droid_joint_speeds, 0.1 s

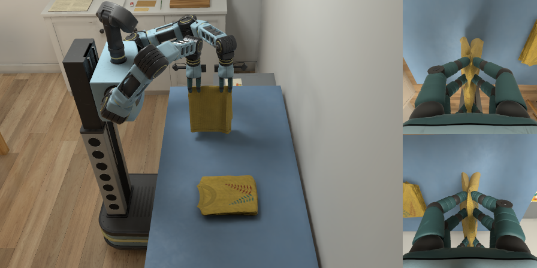R joints 146 8 -120 103 -35 69 158, 363 14 274, 0 0 -100, 0 100 0, 2, tips 18 -10 129, 19 8 128, -19 10 129, -19 -9 129. L joints 106 12 -89 73 -76 99 -27, 500 15 273, 0 0 -100, 1 -100 0, 2, tips 18 11 129, 19 -8 129, -19 -10 130, -19 10 129. Torso joints 655. Base. Camera 462 -1359 1290, -4 73 -69, 100 3 -3

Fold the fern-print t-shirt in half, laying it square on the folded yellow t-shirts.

[0.00, 0.00, 0.00, 0.00, 0.00, 0.00, 0.00, 1.00, 0.000, 0.000, 0.000, 0.000, 0.000, 0.000, 0.000, 0.000, 0.000, 0.000, 0.000, 0.000, 0.00, 0.00, 0.00, 0.00, 0.00, 0.00, 0.00, 1.00, 0.000, 0.000, 0.000, 0.000, 0.000, 0.000, 0.000, 0.000, 0.000, 0.000, 0.000, 0.000, 0.000, 0.000, 0.000, 0.00]
